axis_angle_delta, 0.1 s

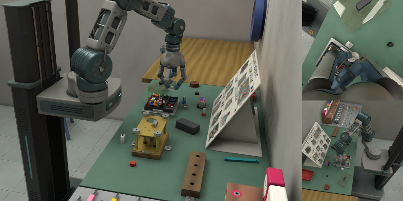R 383 184 75, 0 0 -100, 100 -9 0, 17, tips 0 -15 156, -23 0 98, 0 20 158, -21 0 124. Base. Camera 650 -1205 617, -23 89 -40, 97 26 2

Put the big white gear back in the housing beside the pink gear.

position: -1.3 -3.4 0.9; rotation: -0.07 0.02 -1.00 6.8; gripper: 0.2; thumb: 0.0 0.3 -0.1; index: 0.0 0.0 0.0; middle: 0.0 -0.7 -0.3; ring: 0.0 0.0 0.0
base: 0.0 0.0 0.0
